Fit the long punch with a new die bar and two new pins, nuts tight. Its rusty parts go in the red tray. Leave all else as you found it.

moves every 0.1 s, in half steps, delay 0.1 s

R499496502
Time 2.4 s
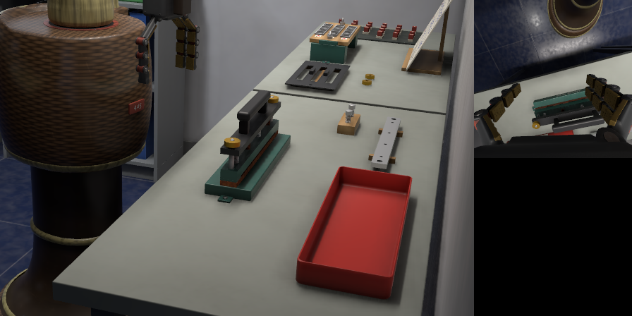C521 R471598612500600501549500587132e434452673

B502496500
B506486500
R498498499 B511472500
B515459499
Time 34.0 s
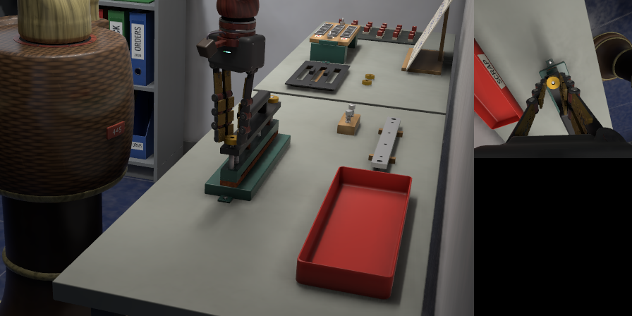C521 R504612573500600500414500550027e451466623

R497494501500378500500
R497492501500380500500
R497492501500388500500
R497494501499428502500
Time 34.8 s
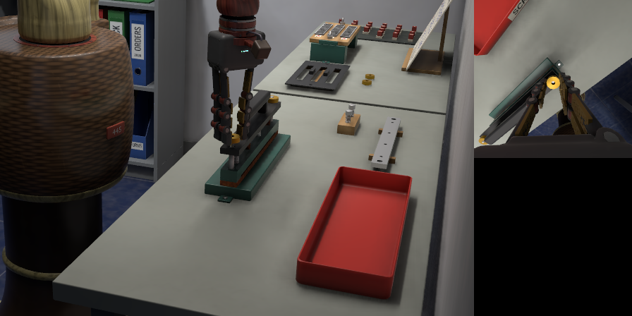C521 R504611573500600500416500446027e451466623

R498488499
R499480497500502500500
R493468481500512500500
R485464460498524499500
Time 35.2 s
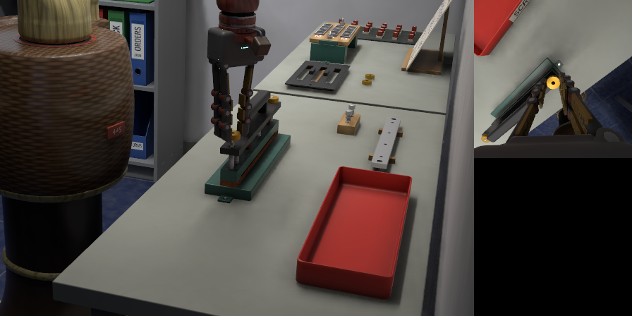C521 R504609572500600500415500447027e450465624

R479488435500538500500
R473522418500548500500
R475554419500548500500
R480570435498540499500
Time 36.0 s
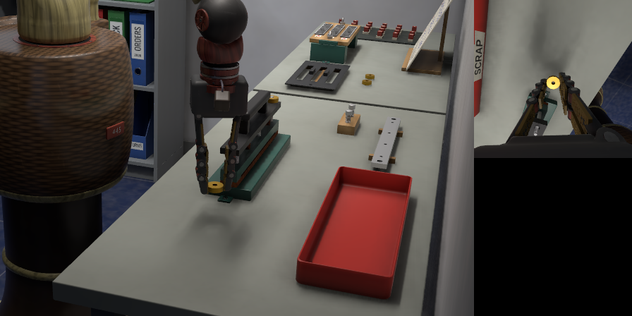C521 R497628551499600501401500488027e452479606

R499542504498500499500
R499524504498500499510
R499508504
hold
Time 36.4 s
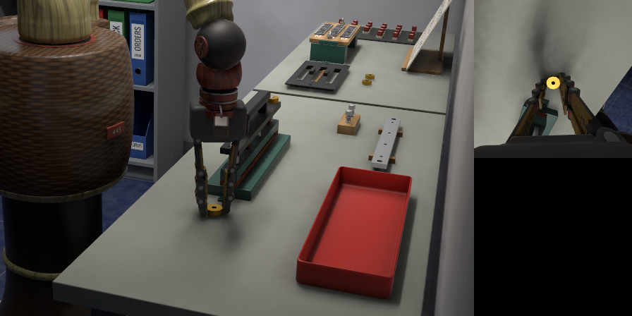C521 R497637551500600500401500487027e455486603

hold
hold
hold
hold
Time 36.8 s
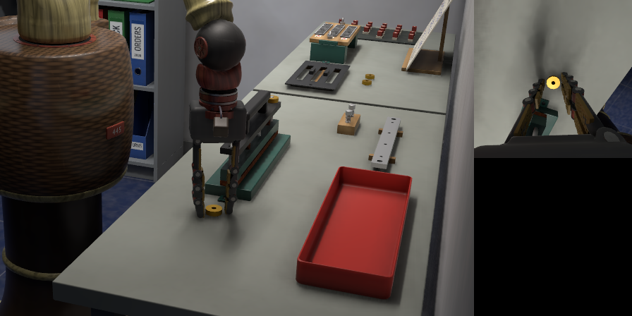C521 R497637551500600500401500487037e455486603

hold
R499496502
hold
R501496503
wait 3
R499474502500524500500
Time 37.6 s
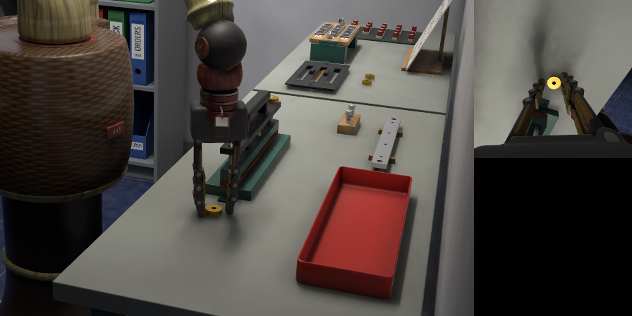C521 R498637551500600500401500487037e455486603

R499448502500550500500
R499418502501576498500
R498402506501596498500
R499390504500608500500
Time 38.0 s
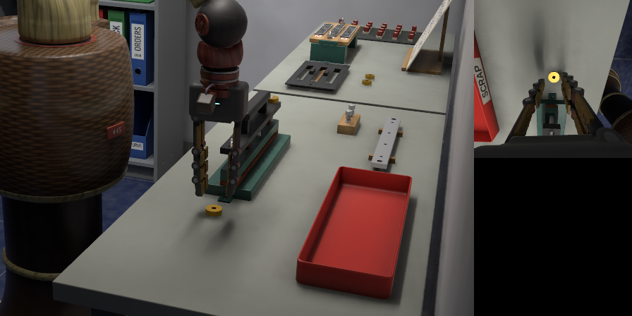C521 R498625551500600500404500529037e453480606

R501390504502612501500
R504400514502614501500
R507416530502614501509
R517446560500612500500
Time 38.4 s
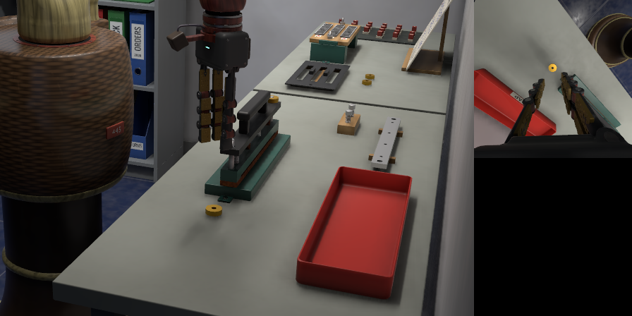C521 R499604553500600499457500590037e447468615

R523476587501610498500
R527494601503610499500
R529496601503608499500
R530496599503606499500
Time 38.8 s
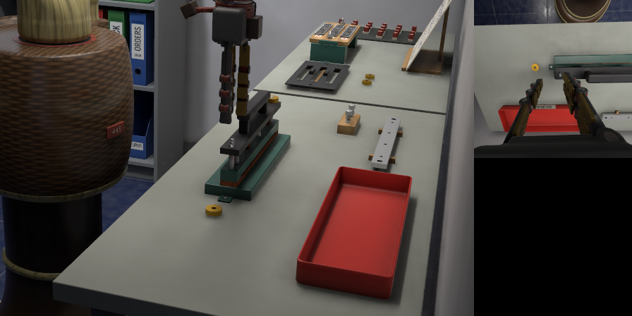C521 R504599570500600499536501593046e446461625

R528498599503604499500
R526498596503604499500
R526496596503604499500
R528496597503604499500
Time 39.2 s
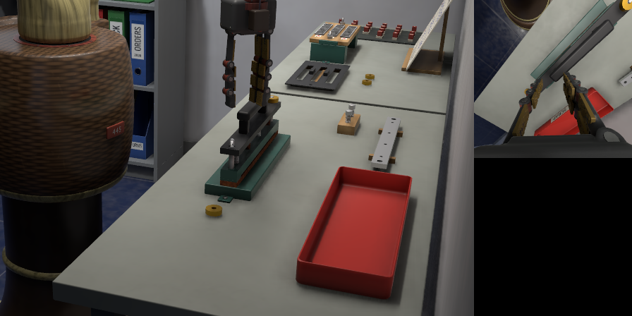C521 R510599591500600499591501542046e447458636

R526498596503602499500
R526498596503602499500
R526496596503604499500
R527496594501604498500
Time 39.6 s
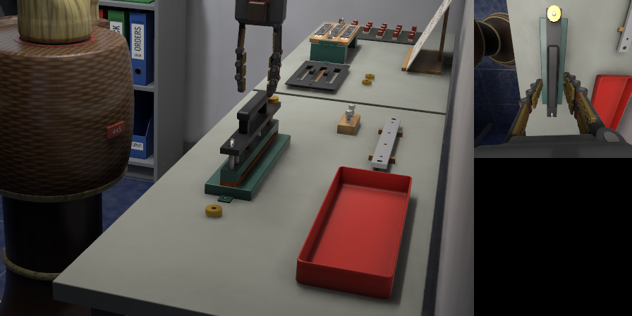C521 R516599612499600499595500468046e449456645

R525496594503602499500
R525498594503602497500
R525504594503602497500
R526514592503600499500
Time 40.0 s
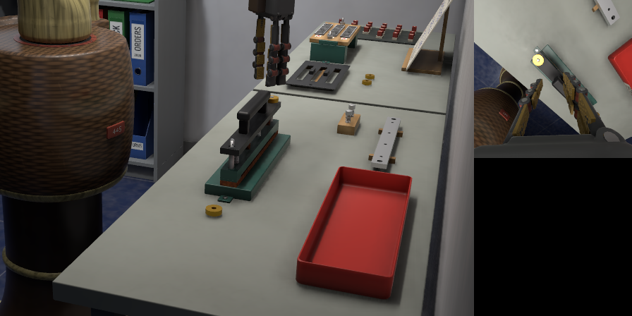C521 R522599632500600499547499412046e450455654

R519534567503574499500
R509558532501538498500
R500560506503514499500
R497542497
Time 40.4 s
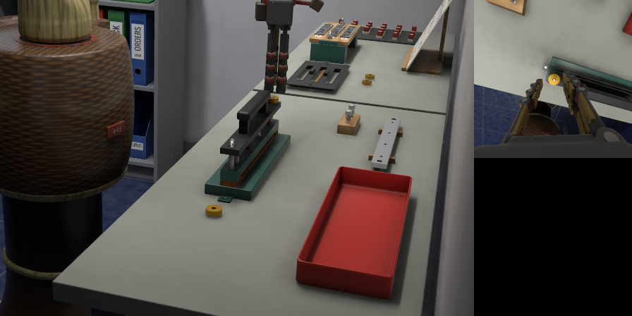C521 R526608644499600499505499400046e457459658

R497518497
hold
hold
hold
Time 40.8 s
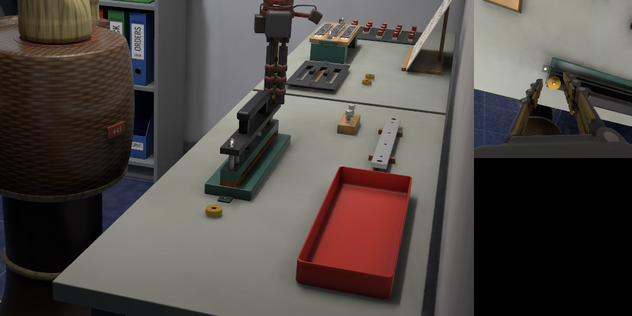C521 R526612644500600500504500400046e460461657

hold
hold
hold
R497498497
hold
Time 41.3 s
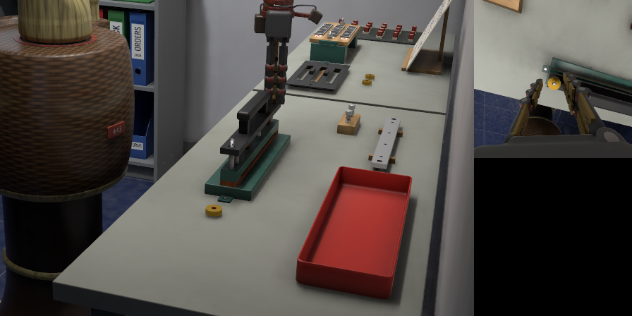C521 R526612644500600500504500400046e460462657

R497498497
hold
hold
R496498499500500500472
R494500498
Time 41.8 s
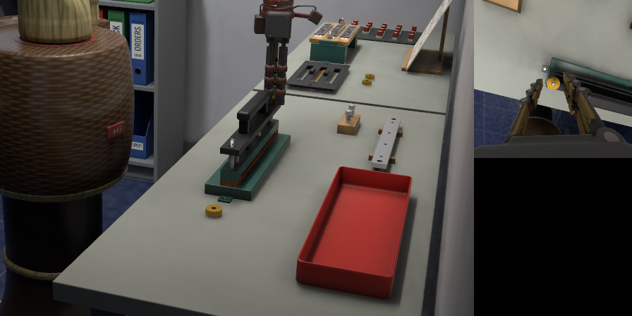C521 R526613643500600500504500400046e460462657

hold
R496498499500492500500
R498496499500450500500
R498496499498406499500
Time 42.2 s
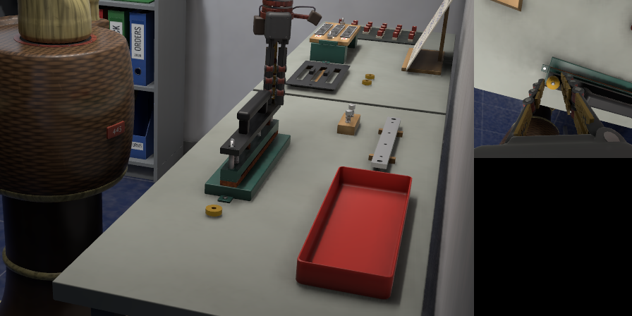C521 R525613643499600500511500401033e460462657

R498496499498384499500
R497496497500378500500
R499496497500378500500
R500496500500378500500
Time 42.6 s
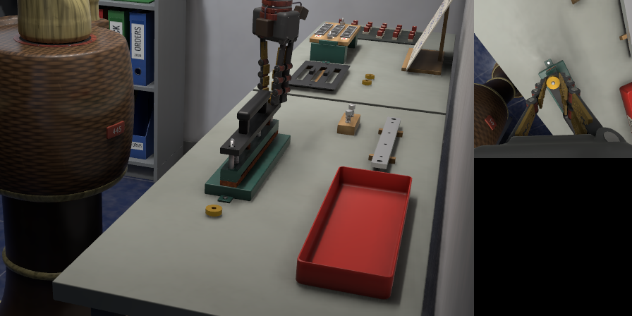C521 R525613643500600500581500441027e460462657

R499496502500378500500
R499496502500378500500
R497496503500378500500
R497496503500378500500
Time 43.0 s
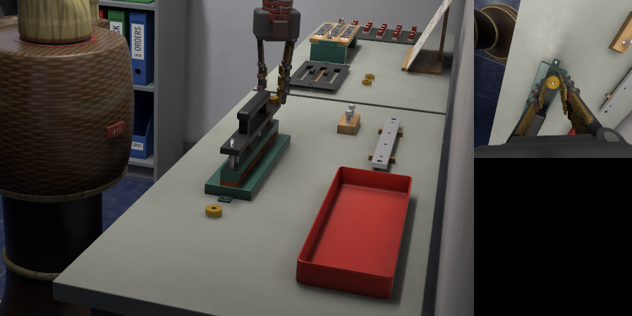C521 R525613643500600500596500526027e460462657

R497496503500378500500
R495496503498378499500
R496496501497380501500
R496496501499380502500
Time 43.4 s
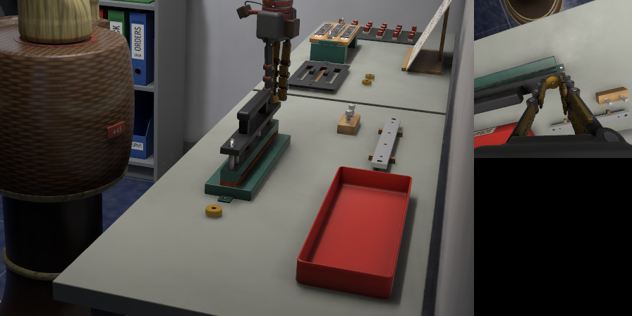C521 R526613643501600500540500592027e460462657

R494496500499378502500
R494496500497378501500
R494496498497380501500
R494496498497380501500
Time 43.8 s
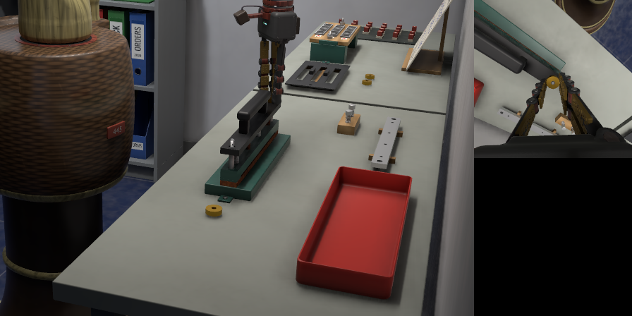C521 R526613643500600500453500589027e460462657

R494496498498378499500
R495496496498378499500
R497496497497378501500
R497496497498380499510
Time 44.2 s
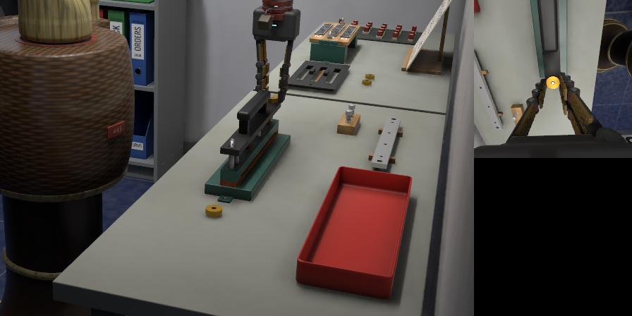C521 R525613644500600501402500519027e460462657

R497496497498380499500
R499496496498386499500
R499496496498428499500
R499496497498482499500
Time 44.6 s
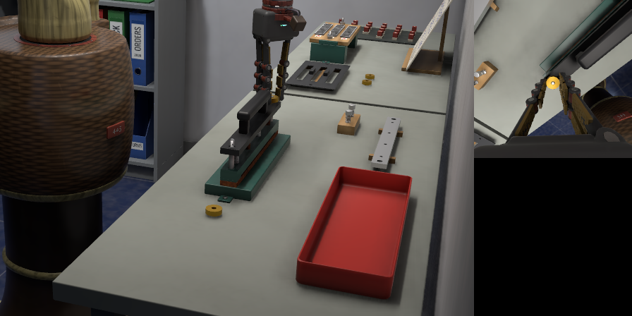C521 R525613643500600500419500441031e460462657

R496496501498546499500
R497496501501594498500
R498496499501616498500
R496496499500620500500
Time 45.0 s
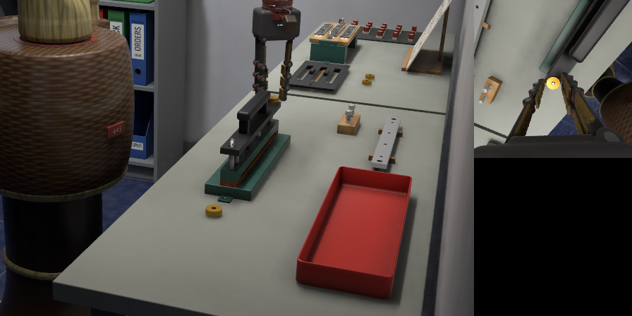C521 R525613643500600500402500478037e460462657

R498496499500622500500
R498498499501622498500
R498498499503622499500
R496496499503622499500
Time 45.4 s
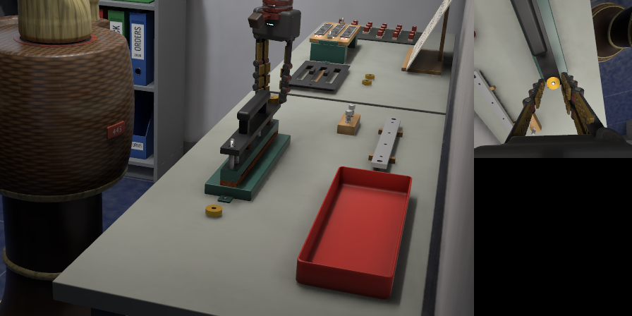C521 R525613643500600499422500562037e460462657

R496496499500622500500
R496496499500620500500
R498496499501620498500
R498496499501622498500
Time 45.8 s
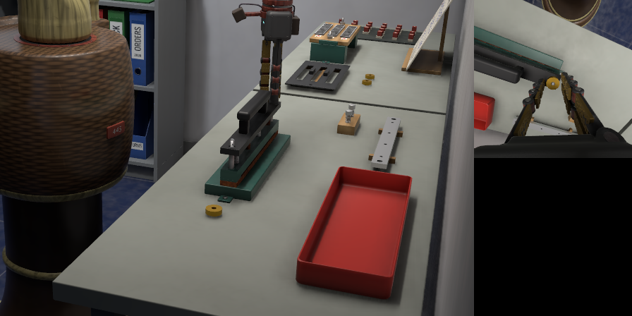C521 R525613643500600499499501600037e460462657

R498496499502622501500
R498496499502620501500
R498498499501620498500
R496498499501622498500
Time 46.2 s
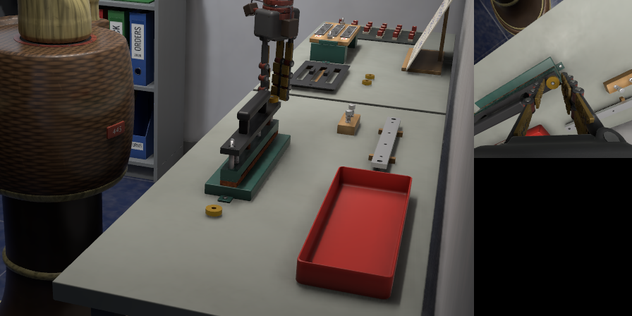C521 R525613643499600500578501563037e460462657

R496496499501622498500
R498496499501620498500
R497496501503620499500
R498496499502622501500
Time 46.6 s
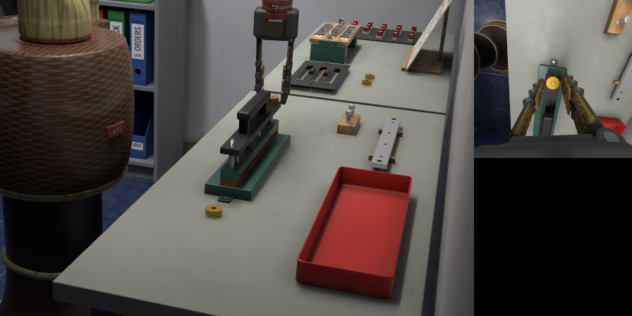C521 R525613643500600500598500479037e460462657

R498496499500622500500
R498498499501620498484
R496496501501620498500
R496496499500614500500
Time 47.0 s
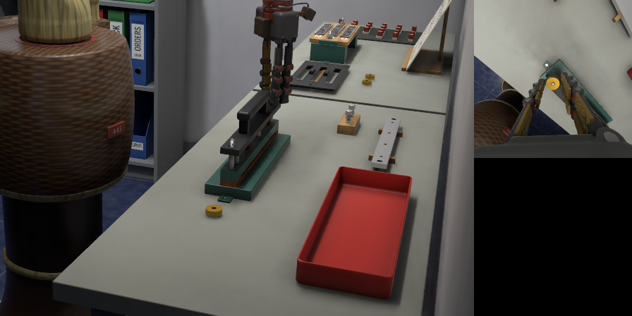C521 R525613643500600500545500411037e460462657

R498496499500572500500
R498498499500518500500
R499496497500454500500
R499496497500406500500
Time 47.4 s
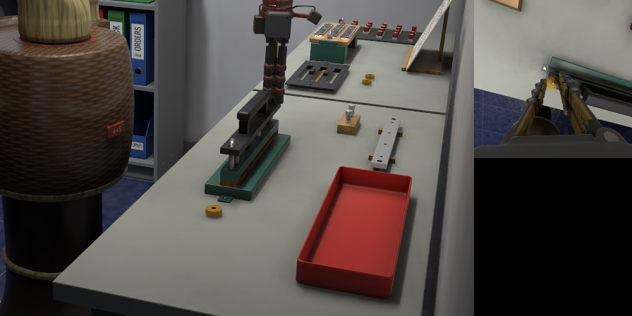C521 R525613643499600500510500400028e460462657

R499496497500382500492
R499496497500378500500
R499496497500378500500
R499496497500376500500
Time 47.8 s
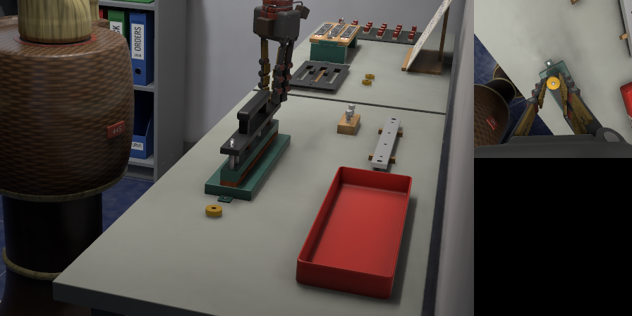C521 R525613643499600500580501440027e460462657

R498496499500376500500
R498496499500378500500
R498496499500378500500
R498496499498378499500
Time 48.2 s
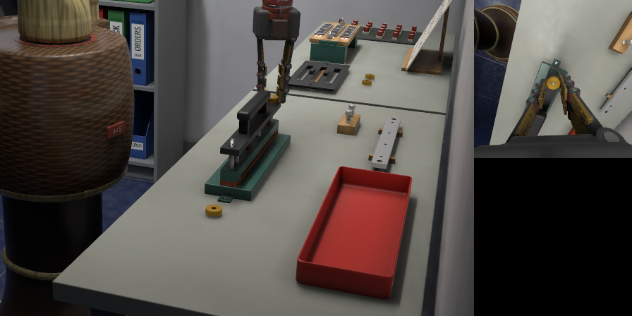C521 R525613643500600500597500526027e460462657

R498496499498378499500
R498496499500378500500
R498496499499378502500
R498496499499378502500
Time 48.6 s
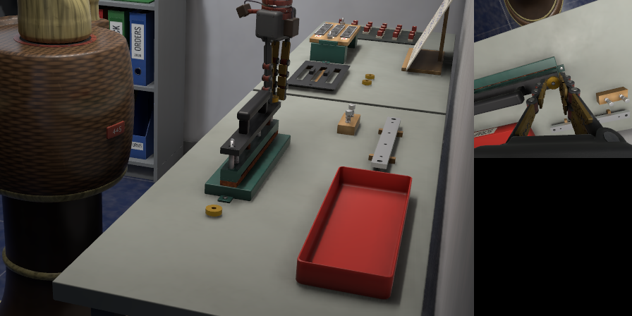C521 R525613643500600500540500592027e460462657

R497496501500380500500
R497496501498380499500
R497496501498378499500
R497496501500378500500
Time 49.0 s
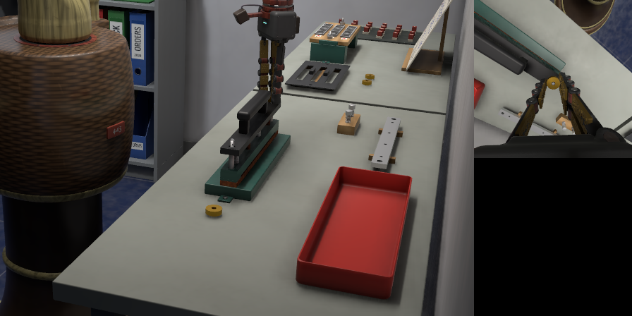C521 R525613643500600500454500589027e460462657

R497496501500378500500
R496496501498380499500
R496496501498380499500
R496496499500378500510
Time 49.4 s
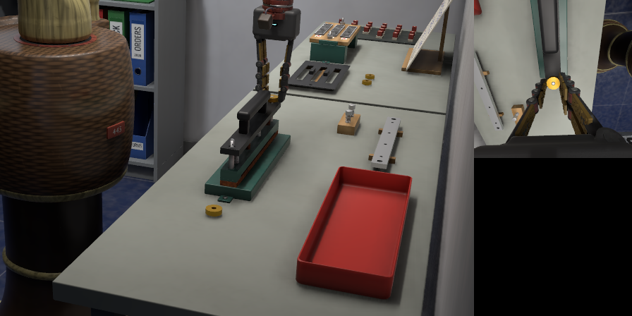C521 R525613643500600500402500520027e460462657

R496496499500378500500
R496496499498386499500
R496496499498428499500
R496496499500474500500
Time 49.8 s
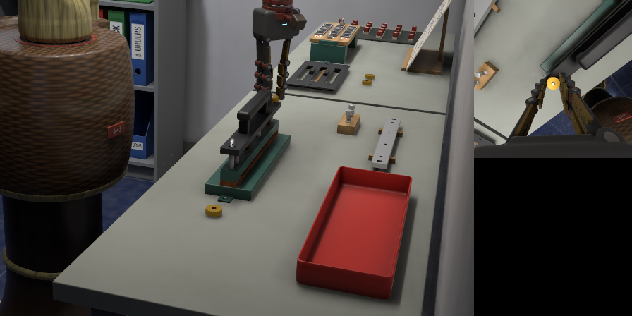C521 R525612643500600500420500441031e460461657

hold
R498498499500500500500
hold
hold
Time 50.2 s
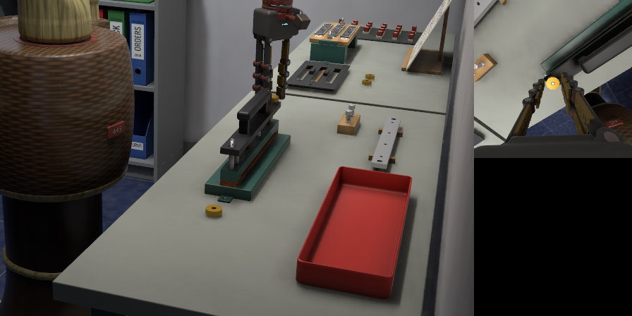C521 R525613643500600500422500437037e460462657

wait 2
R498496499500550500500
R498496499500600500500
R498496499501620498500
R496496499501620498500
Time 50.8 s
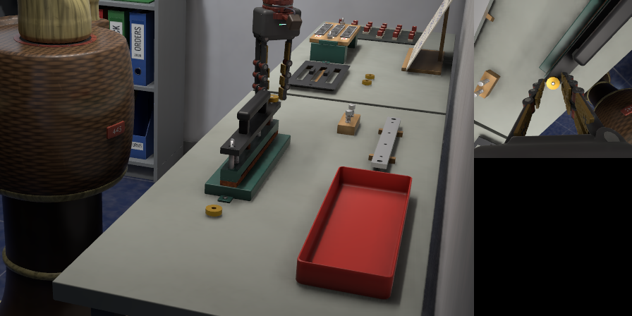C521 R525612643500600500405499468037e460462657

R496496499501620498500
R498498499502622501500
R498498499502622501500
R498496499501622498500
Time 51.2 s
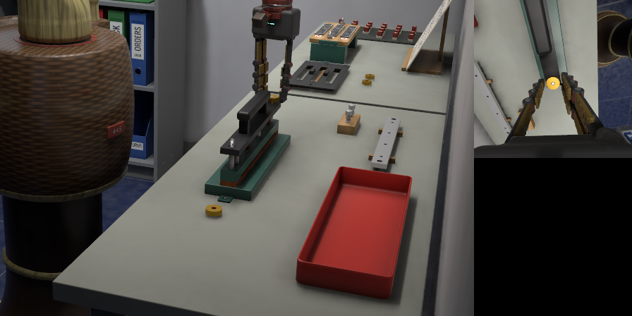C521 R525612643500600500415500553037e460462657

R498496499501620498500
R496496499500620500500
R496496499502622501500
R498496499501622498500
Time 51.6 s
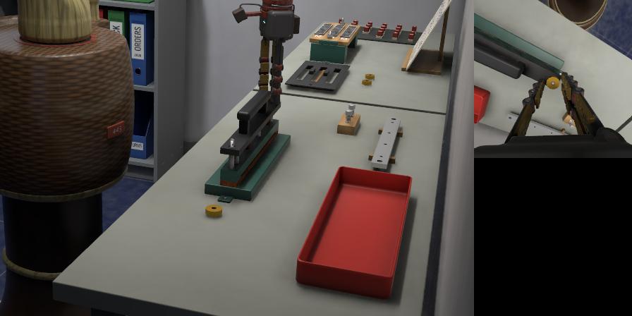C521 R525612643500600500488500599037e460462657

R498498499501622498500
R496498501501620498500
R496496499502620501500
R498496499502622501500
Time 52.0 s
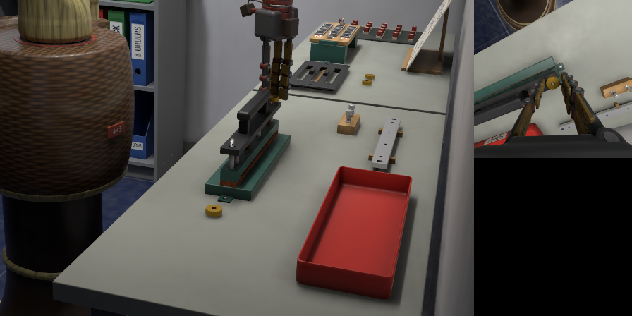C521 R525613643500600499570500571037e460462657

R498496499501622498500
R498496499501620498500
R496496499501620498500
R496498499500622500500
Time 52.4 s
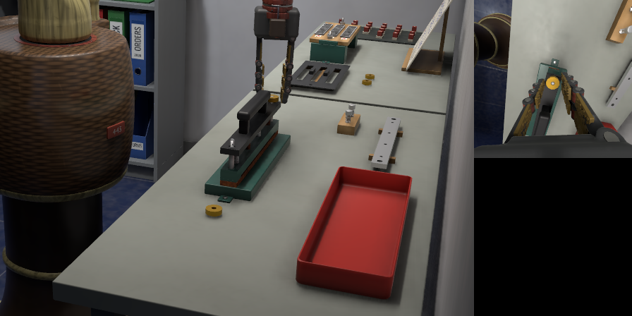C521 R525612643500600500600500490037e460462657

R497498501502622501500
R498496499501620498484
R498496499501620498500
R496496499501614498500
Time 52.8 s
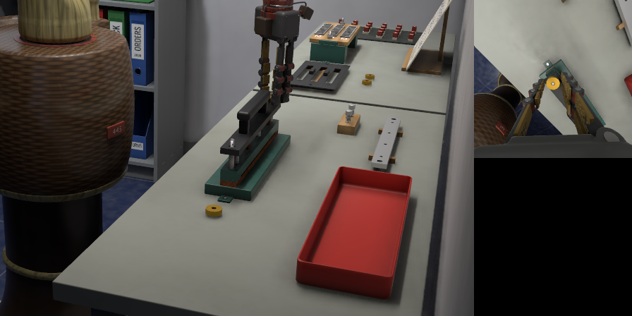C521 R525613643500600500555500416037e460462657

R498496499500572500500
R498496499500518500500
R498498499500454500500
R496498499500406500500
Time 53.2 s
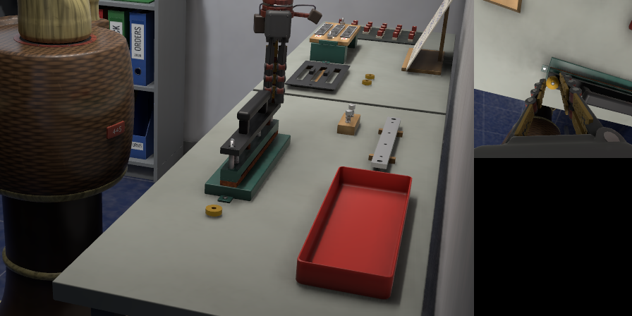C521 R525612643500600500506500400028e460462657

R496498499500384500500
R496498499500380500492
R496498499498380499500
R496498499498380499500
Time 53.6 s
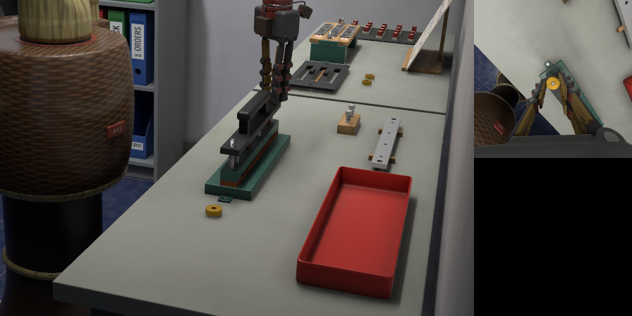C521 R525612643500600500573500432027e460462657

R496498499497380501500
R498498499497380501500
R498496499500380500500
R499496497500378500500
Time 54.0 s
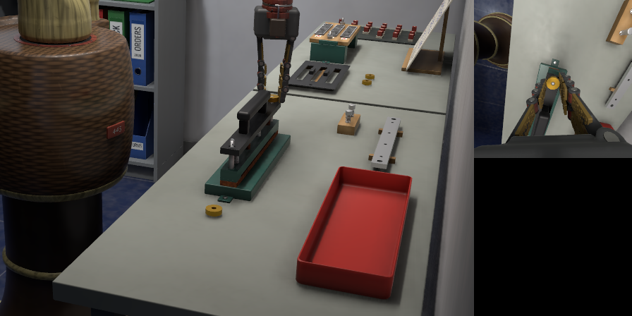C521 R525612643500600500599500514027e460462657

R499496497498378499500
R499496497498380499500
R499496497497380501500
R498496499498380499500
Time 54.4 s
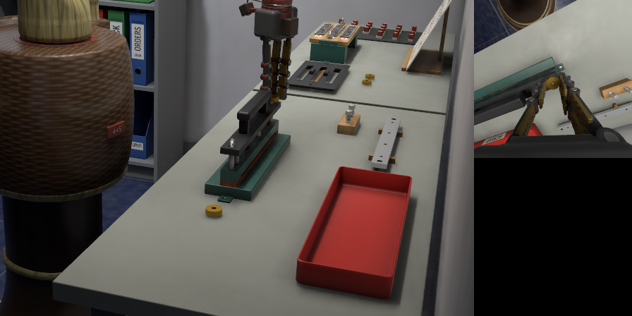C521 R525612643500600500552500585027e459462657

R498496499498380499500
R498496499498380499500
R498496499498380499500
R498496499498378499500
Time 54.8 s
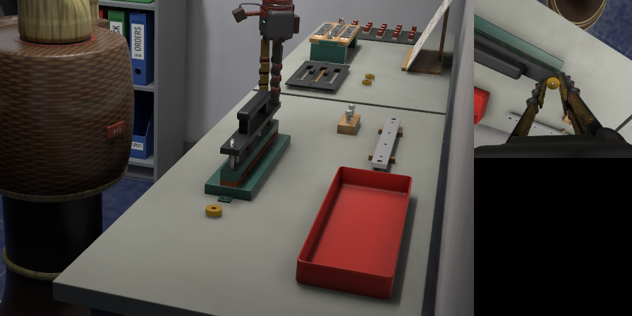C521 R525612643500600501467499594027e459462657

R498496499498378499500
R498496499498380499500
R498496499498380499500
R498496499498380499500
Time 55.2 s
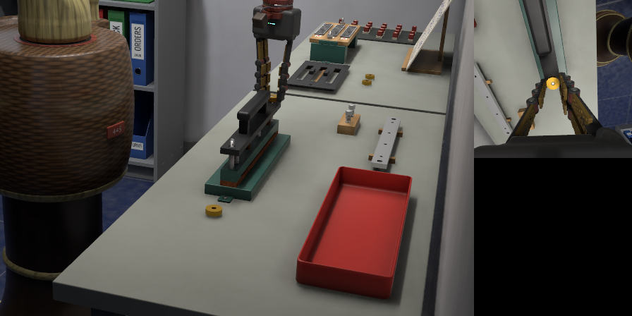C521 R525612643499600500406499534027e460462657

R497496501498380499500
R497496501498380499510
R497496501500380500500
R498496499500388500500
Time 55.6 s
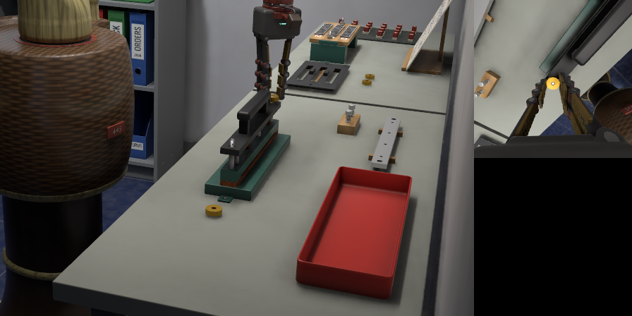C521 R525612643499600500414499449027e460462657

R498496499500428500500
R496496499501480498500
R496498499501544498500
R496498499500594500500
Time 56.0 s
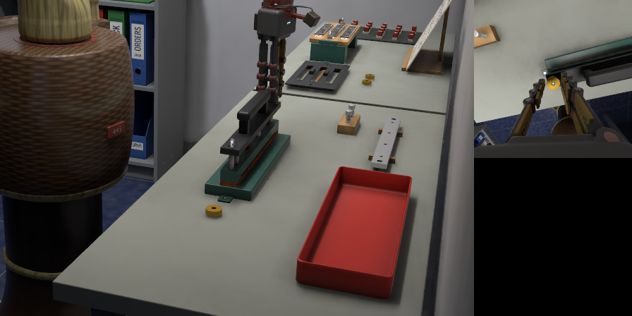C521 R525612643500600500452500412037e459461657

R498498499500618500500
R498496499501620498500
R498496499501620498500
R496496499502620501500
